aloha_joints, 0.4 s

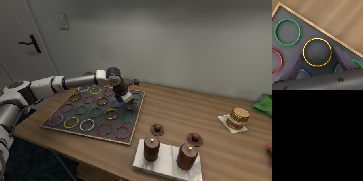R joints -46 86 88 106 102 75 -24, 784 -107 24, 27 -20 -94, -61 -79 -1, 79. Torso joints 583. Base. Camera 285 -335 538, 75 29 -60, 34 -94 -2
[-0.799, 1.495, 1.536, 1.856, 1.777, 1.312, -0.414, 0.71, 0.583, 0.000, 0.000, 0.000]

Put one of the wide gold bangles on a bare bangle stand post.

[-0.800, 1.496, 1.536, 1.858, 1.776, 1.313, -0.415, 0.55, 0.583, 0.000, 0.000, 0.000]
